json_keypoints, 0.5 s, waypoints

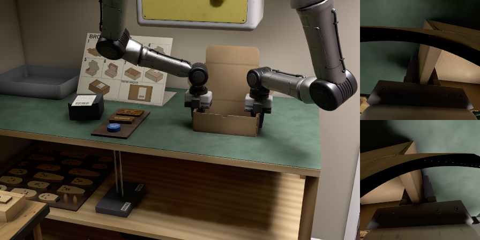R 356 -126 867, 0 0 -100, 5 -100 0, 18. L 342 95 866, 1 0 -100, 4 -100 0, 17. Base. Camera -1067 -268 1468, 88 27 -39, 29 -96 -1
{"right": {"points": [355.9, -126.8, 986.6, 355.5, -107.2, 866.7, 357.3, -145.2, 866.5]}, "left": {"points": [341.7, 95.4, 986.5, 343.2, 76.8, 866.5, 341.7, 114.1, 866.5]}, "base": [0.0, 0.0, 0.000]}

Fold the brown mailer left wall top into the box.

{"right": {"points": [352.9, -128.9, 1016.1, 351.8, -105.9, 896.1, 354.0, -151.8, 896.1]}, "left": {"points": [341.5, 96.5, 1016.9, 342.6, 73.8, 896.8, 340.7, 120.2, 897.0]}}
